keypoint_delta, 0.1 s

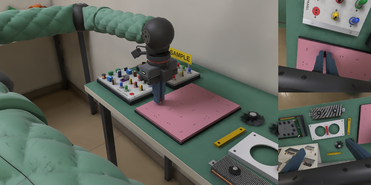R 310 212 420, 0 100 0, -68 0 74, 110. L 41 439 719, 0 100 0, 80 0 60, 8. Base. Camera 459, -3 50 87, 100 5 0

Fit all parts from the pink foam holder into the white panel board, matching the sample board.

R500500500 L500487500493501496506501506 B500500500
